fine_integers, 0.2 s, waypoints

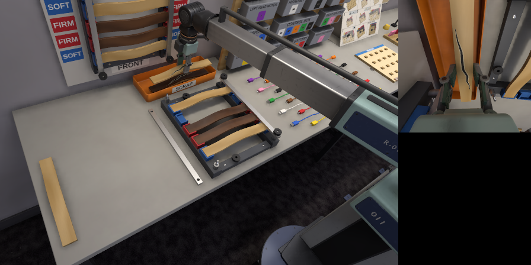R 231 -880 859, 0 -8 -100, -7 99 -8, 35. Base. Camera 726 -148 1517, -43 -47 -77, -84 53 14
23062,-87976,85870,1051,-31375,1192,3517,0,0,0

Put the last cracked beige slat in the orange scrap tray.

23033,-88335,84570,1053,-31362,1270,0,-8,-2,0
